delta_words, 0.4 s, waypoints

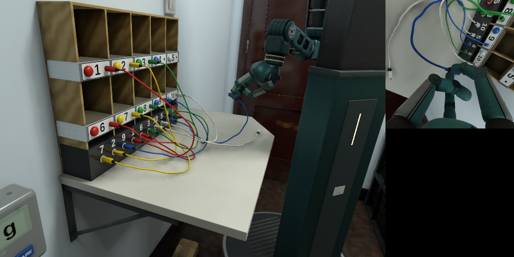R 159 199 862, -64 72 27, -58 -68 45, 19, tips 0 30 106, 11 6 150, -10 6 150. Base. Camera 353, 1 35 94, 100 -4 0

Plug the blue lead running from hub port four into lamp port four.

R left 101 up 92 near 13 tipnear 19 ccw 19 tipleft 11 close 1t500500500i479488485m520488486 B500500500
